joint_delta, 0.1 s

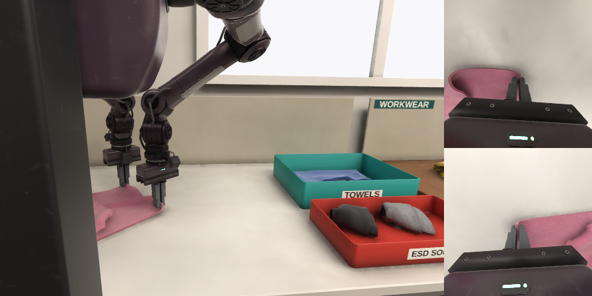R joints 80 22 -122 95 -54 -13 122, 395 -88 849, 0 0 -100, -64 76 0, 4. L joints 77 -3 -124 43 -57 13 -1, 564 44 849, 0 0 -100, 57 -82 0, 4. Torso joints 860. Base. Camera -374 -174 1210, 96 -12 -25, -12 -99 2

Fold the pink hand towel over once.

R528508520537456504533496 L536552542591480460552496
